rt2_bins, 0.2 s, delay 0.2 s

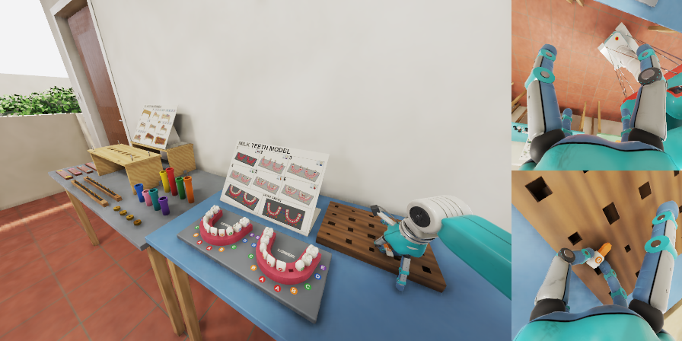R 291 -559 841, 29 -29 -91, -71 -71 0, 14, tips 0 -14 123, 91 0 113, 0 13 123, -91 0 113. L 391 90 1364, 0 0 -100, 0 -100 0, 126, tips 0 73 123, 73 0 123, 0 -73 123, -73 0 123. Base. Head -29 23. Camera 157 -44 1249, 81 -44 -39, -48 -88 0

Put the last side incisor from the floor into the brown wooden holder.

0 128 128 134 128 128 128 255 128 127 129 126 128 129 128 130 129 128 128 128 128 128 128 128 128 128 0 128 128 128 128 128 128 128 128 128 128 128 128 128 128 128 128 128
